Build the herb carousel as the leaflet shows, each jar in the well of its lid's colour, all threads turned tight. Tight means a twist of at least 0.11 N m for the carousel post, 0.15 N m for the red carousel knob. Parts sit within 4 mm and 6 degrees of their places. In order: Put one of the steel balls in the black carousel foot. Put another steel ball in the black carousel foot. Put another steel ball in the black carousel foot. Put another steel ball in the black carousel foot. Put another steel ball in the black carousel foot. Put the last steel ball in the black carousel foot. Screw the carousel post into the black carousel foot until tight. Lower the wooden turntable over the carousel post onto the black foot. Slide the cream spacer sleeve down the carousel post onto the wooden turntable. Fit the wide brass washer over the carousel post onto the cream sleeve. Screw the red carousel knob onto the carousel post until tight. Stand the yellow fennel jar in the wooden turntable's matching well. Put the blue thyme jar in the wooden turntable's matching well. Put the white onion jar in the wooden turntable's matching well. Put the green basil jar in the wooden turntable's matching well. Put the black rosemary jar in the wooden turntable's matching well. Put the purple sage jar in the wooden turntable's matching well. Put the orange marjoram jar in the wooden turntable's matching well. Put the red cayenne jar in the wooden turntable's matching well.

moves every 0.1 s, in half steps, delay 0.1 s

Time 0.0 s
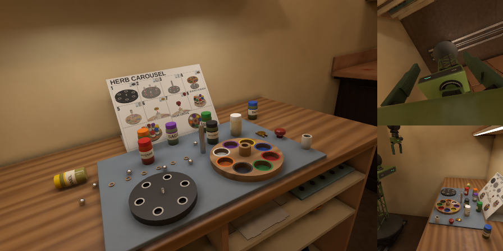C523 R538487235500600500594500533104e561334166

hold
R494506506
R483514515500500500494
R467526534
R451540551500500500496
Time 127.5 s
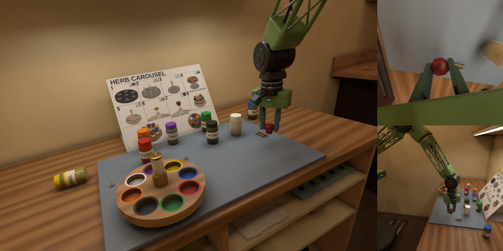C523 R558577405500600501419500558034e576428329

R414470442499470498500
R414468442500470500500
R414468442498470501500
R415470444498470501500
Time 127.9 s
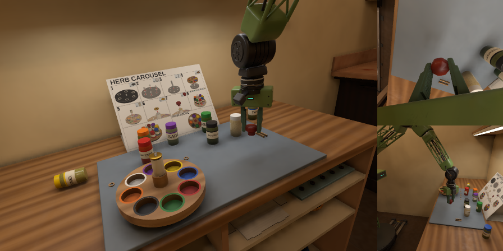C523 R539571392500600501408500538034e563420320

R413470445500470500500
R414470442500470500500
R412468443500470500500
R414468442498470501500
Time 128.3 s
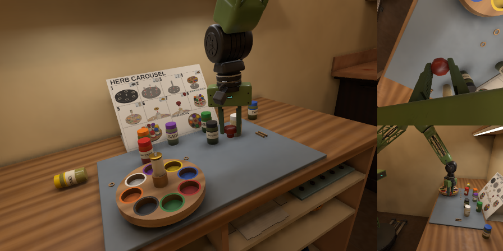C523 R520564380500600500401500516034e551413311

R414470442498470501500
R415470444500470500500
R414470442500470500500
R412470443498470501500
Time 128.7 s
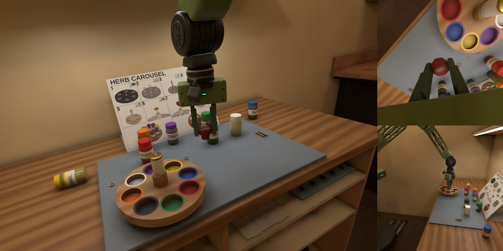C523 R502557367500600500400500494034e540407301

R414468442498470501500
R415470444500470500500
R426480451500472500500
R440492462500476500500
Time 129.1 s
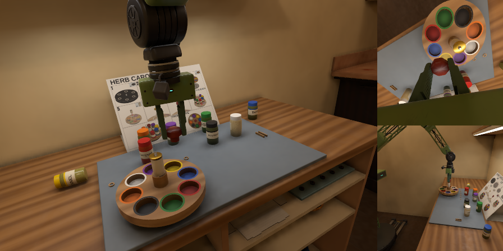C523 R483551354500600500404500471034e530403291

R463508478498482501500
R484520489498488501500
R496520498500494500500
hold
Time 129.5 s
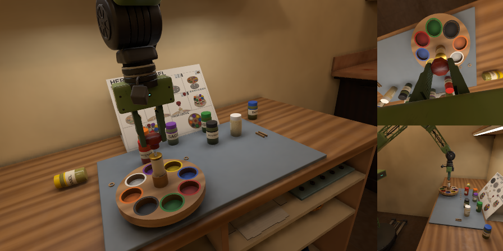C523 R474552349500600500409500458034e524404287

hold
hold
hold
R500502500
R499506503
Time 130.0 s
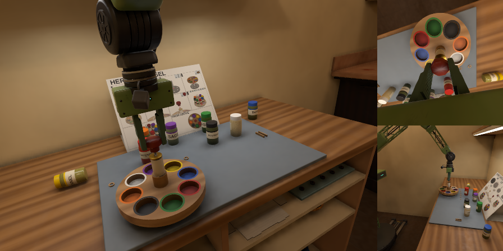C523 R474553349500600500410500457034e524405287

R499510503
R498510501
R499508498501500502500
R500508500
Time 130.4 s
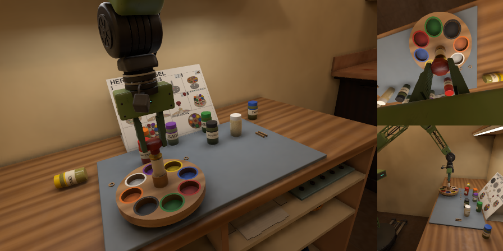C523 R474555349500600500410500457034e523406288

hold
R500500500
hold
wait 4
R500500500500534500500
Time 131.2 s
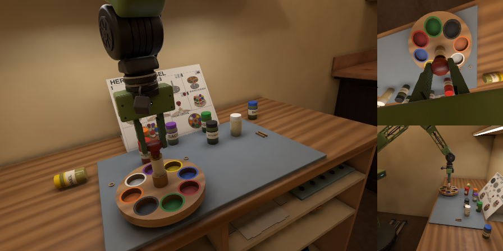C523 R474555349500600500410500457034e523406288

R500500500498568501500
R500500500498580501500
R500500500498580501500
R500500500498582501500
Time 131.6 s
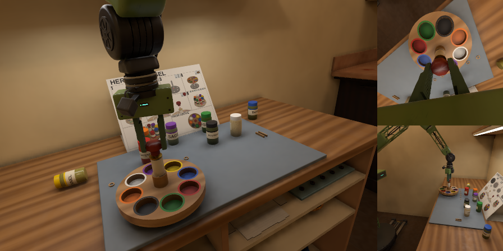C523 R474555349500600500400500503034e523406288

R500500500498582501500
R500500500498582501500
R502500499500582500500
R502500499500580500500
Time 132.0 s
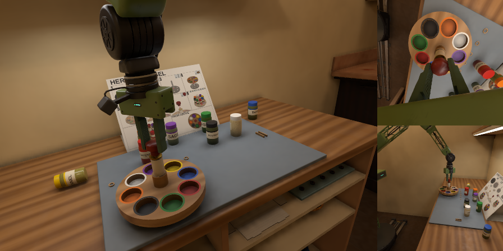C523 R474555349499600500416500554034e523406289

R500500500500580500500
R500500500500582500500
R500500500500582500500
R502500499500582500500
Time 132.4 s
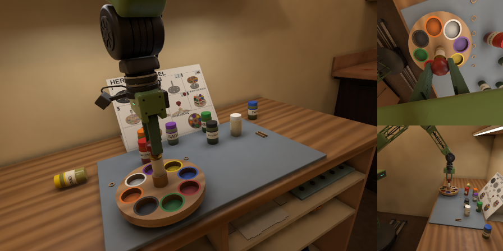C523 R474555349499600500462500593034e523406288

R502500499500582500500
R500500500500582500500
R500500500500582500500
R500500500500580500500
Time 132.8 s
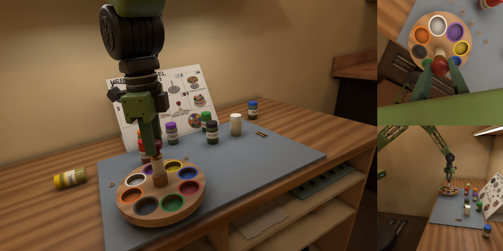C523 R474555349499600500523500597034e523406288

R500500500500580500500
R500500500500582500500
R500500500500582500500
R500500500500582500500
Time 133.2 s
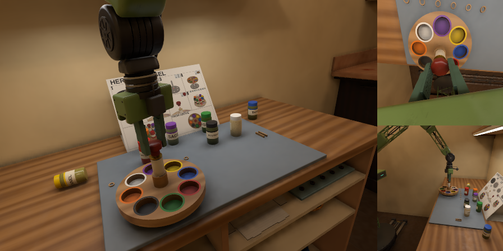C523 R474555349500600501575500567034e523406288

R500500500500582500500
R500500500500582500500
R500500500500582500500
R500500500500582500500
